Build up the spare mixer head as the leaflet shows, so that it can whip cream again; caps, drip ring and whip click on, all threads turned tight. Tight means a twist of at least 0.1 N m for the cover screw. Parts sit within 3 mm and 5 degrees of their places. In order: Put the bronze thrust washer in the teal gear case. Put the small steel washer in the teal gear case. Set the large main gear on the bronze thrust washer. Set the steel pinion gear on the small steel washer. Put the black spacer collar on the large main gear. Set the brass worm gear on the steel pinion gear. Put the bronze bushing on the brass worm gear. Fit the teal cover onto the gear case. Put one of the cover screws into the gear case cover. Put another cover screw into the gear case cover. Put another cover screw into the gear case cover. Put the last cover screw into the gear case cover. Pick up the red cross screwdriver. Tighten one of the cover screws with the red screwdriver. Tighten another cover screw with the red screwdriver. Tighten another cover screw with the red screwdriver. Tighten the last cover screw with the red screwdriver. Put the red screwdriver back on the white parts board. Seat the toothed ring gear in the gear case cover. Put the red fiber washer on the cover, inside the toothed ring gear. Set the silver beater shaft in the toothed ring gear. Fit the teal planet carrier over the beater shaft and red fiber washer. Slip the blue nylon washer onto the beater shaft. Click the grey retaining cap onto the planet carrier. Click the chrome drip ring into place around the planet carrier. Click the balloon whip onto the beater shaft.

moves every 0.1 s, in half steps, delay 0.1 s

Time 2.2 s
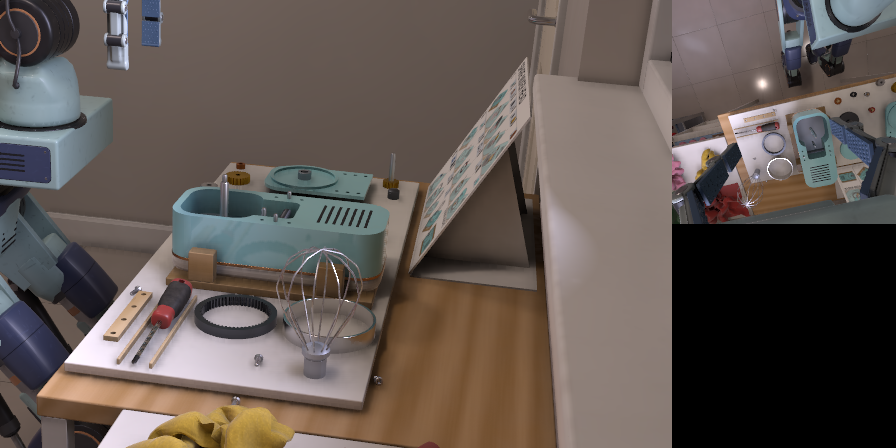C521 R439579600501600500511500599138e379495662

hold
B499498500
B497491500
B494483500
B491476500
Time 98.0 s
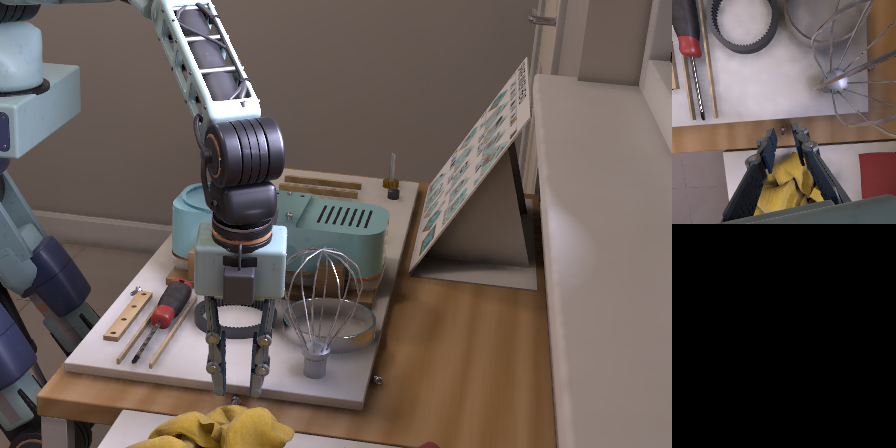C521 R482650523500599513600500503028e441548584

R500502500
R500504498
R497508497
R498510498
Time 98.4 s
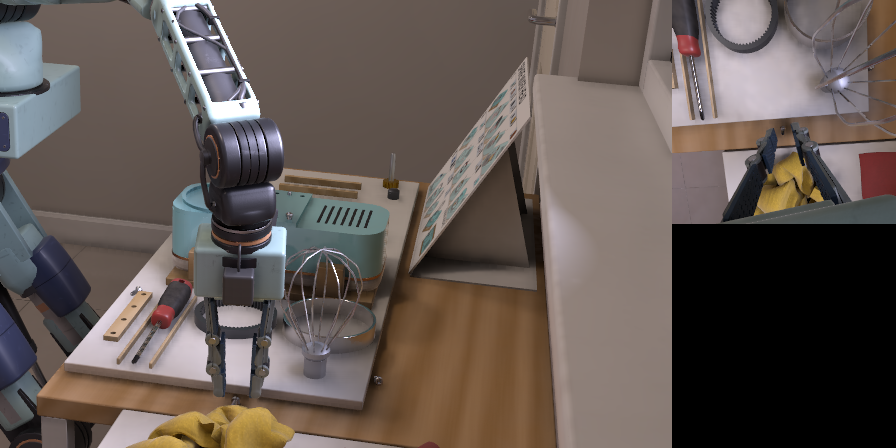C521 R482651523500599513600500503028e441549584

R500510500
R500508500
R500508500
R500510502
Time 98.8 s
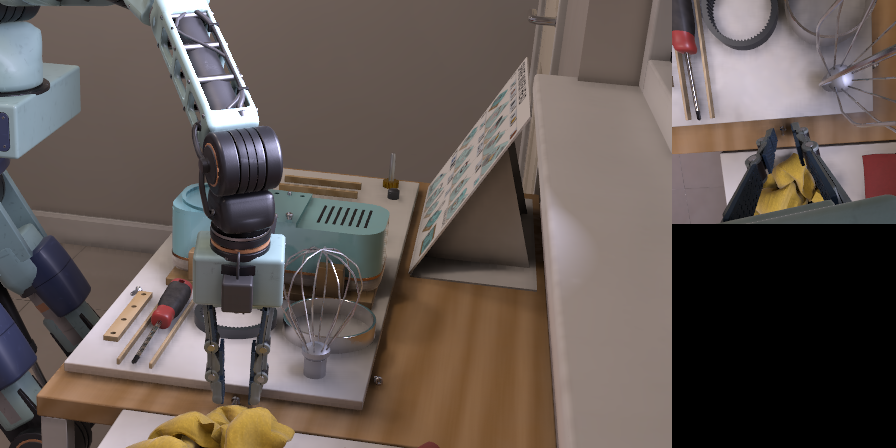C521 R481653523500599513600500503028e441550583

R500510502
R498510502
R498508500
R500506500
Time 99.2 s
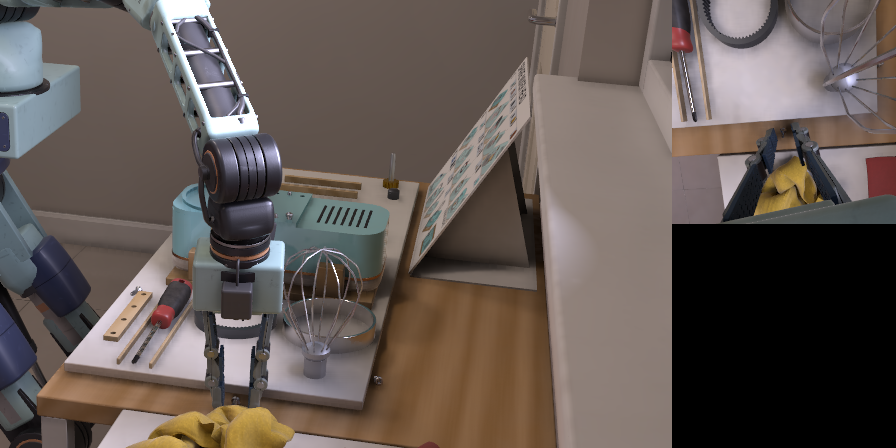C521 R481655523500599513600500503028e441551583

hold
hold
R500502500498500500472
hold
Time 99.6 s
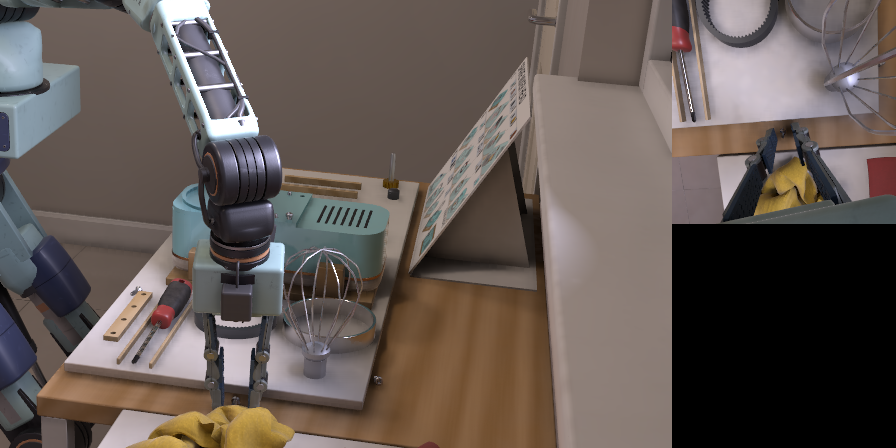C521 R481656523500599513600500503028e441551583

hold
R500500500
hold
hold
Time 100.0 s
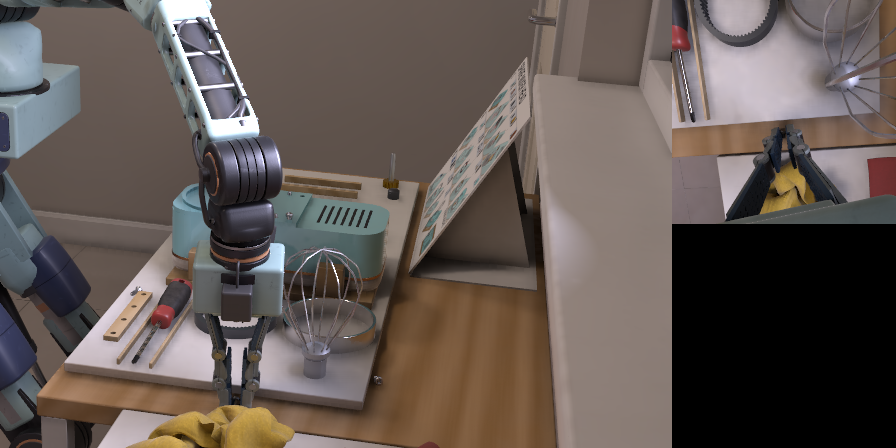C521 R481656523500599512600500503010e442551584

R500480498
R497464497
R488458503
R475466516
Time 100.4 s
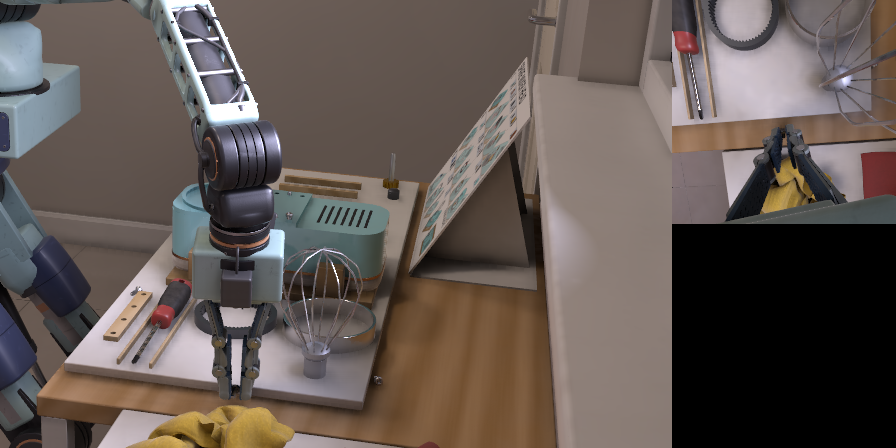C521 R481651523500599512600500503009e441548584

R472476541
R477490563
R492508553
R504520528
